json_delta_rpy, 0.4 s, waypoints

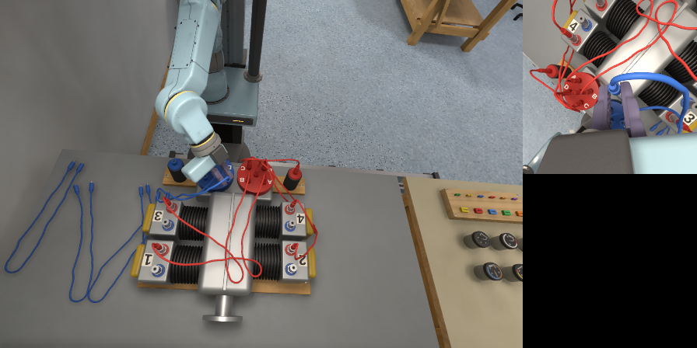R 617 132 326, 34 49 -80, 78 -62 -5, 13. Base. Camera 900 172 883, -47 7 -88, -3 99 10

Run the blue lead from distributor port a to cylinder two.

{"arm": {"position": {"x": 95.2, "y": 108.2, "z": -34.3}, "rotation": {"roll": 4.1, "pitch": -5.9, "yaw": 1.8}, "grip": 0.01}, "base": {"forward": 0.0, "left": 0.2, "turn_left": 0.0}}
